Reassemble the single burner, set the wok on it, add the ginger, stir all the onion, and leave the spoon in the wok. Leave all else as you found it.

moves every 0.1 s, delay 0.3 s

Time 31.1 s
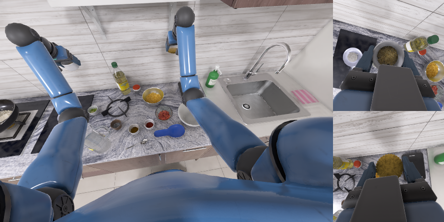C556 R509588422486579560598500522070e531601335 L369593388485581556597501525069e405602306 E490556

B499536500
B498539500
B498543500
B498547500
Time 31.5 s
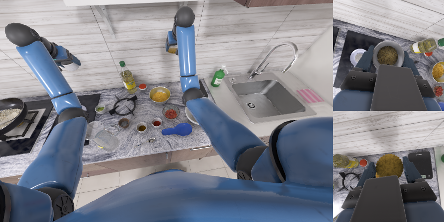C556 R509588422486579560598500522070e531601335 L369593388485581556597501525069e405602306 E490556

B498549500
B498552501
B498554501
B498556500
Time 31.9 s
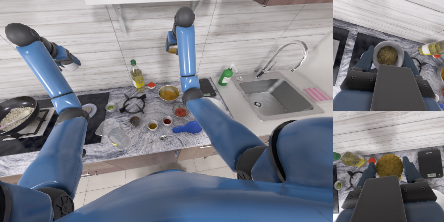C556 R509588422486579560598500522070e531601335 L369593388485581556597501525069e405602306 E490556

B498557500
B498559500
B498561500
B498563500
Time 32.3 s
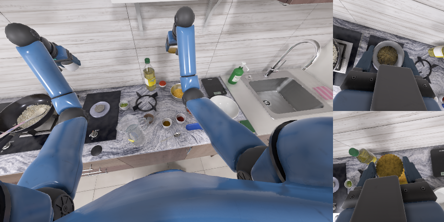C556 R509588422487579560598500522070e531601335 L369593388485581556597500525069e405602306 E490556

B498563501
B497563501
B497563500
B498564500
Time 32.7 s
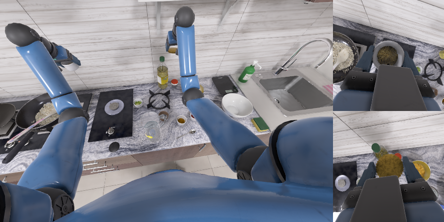C556 R509588422486579560598500522070e531601335 L369593388485581556597500525069e405602306 E490556

B498563500
B498562501
B497561501
B498560500
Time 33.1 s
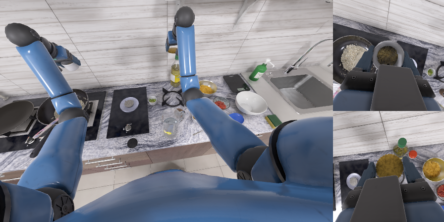C556 R509588422486579560598500522070e531601335 L369593388485581556597500525069e405602307 E490556

B498558500
B498556500
B497555500
B498553500
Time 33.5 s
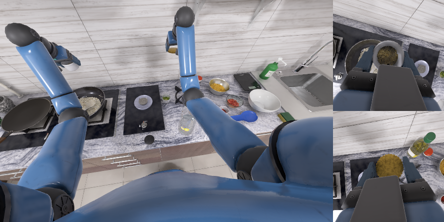C556 R509588422487579560598500522070e535601336 L369593388485581556597500525069e409602307 E490556

B498550501
B498547501
B498544500
R502499499 B499541500
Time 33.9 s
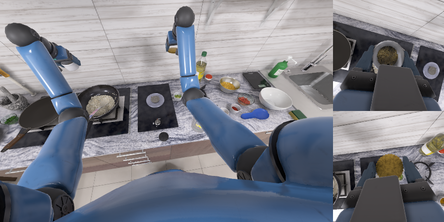C556 R509588422487579560598500522070e534601336 L369593388485581556597500525069e408602307 E490556

B499537500
B499534500
B499530500
B499526500
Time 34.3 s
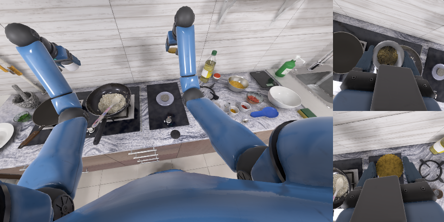C556 R509588422487579560598500522070e531601335 L369593388485581556597500525069e406602307 E490556

B499522500
B499518500
B499514501
B500510500
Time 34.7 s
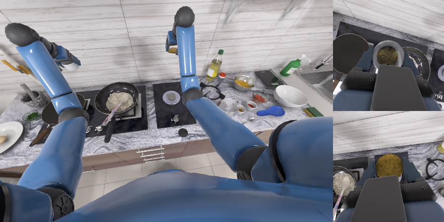C556 R509588422487579560598500522070e532601335 L369593388485581556597500525069e406602306 E490556

B500505500
hold
hold
hold
